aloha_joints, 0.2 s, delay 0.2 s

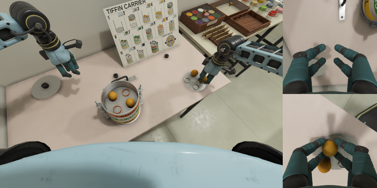R joints 82 60 -103 89 -94 70 61, 492 -346 29, 0 0 -100, -85 52 0, 20, tips 19 -18 130, 19 18 130, -19 17 131, -19 -17 131. L joints 98 69 -100 111 -88 87 -114, 443 300 160, 0 0 -100, -91 -40 0, 18, tips 18 18 131, 19 -17 131, -19 -17 131, -19 17 131. Torso joints 676. Base. Head 0 63. Camera 117 0 576, 45 0 -89, 0 -100 0
[1.709, 1.197, -1.738, 1.930, -1.535, 1.518, -1.998, 0.16, 0.018, 0.018, 0.131, 0.019, -0.017, 0.131, -0.019, -0.017, 0.131, -0.019, 0.017, 0.131, 1.431, 1.055, -1.796, 1.546, -1.635, 1.220, 1.063, 0.18, 0.019, -0.018, 0.130, 0.019, 0.018, 0.130, -0.019, 0.017, 0.131, -0.019, -0.017, 0.131, 0.676, 0.000, 0.000, 0.000, 0.000, 1.098]

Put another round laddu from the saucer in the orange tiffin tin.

[1.709, 1.198, -1.738, 1.931, -1.536, 1.518, -1.998, 0.16, 0.018, 0.018, 0.130, 0.019, -0.017, 0.132, -0.019, -0.018, 0.131, -0.019, 0.017, 0.131, 1.453, 1.070, -1.786, 1.571, -1.631, 1.249, 1.068, 0.05, 0.019, -0.016, 0.130, 0.019, 0.015, 0.129, -0.019, 0.013, 0.129, -0.019, -0.013, 0.130, 0.676, 0.000, 0.000, 0.000, -0.001, 1.095]
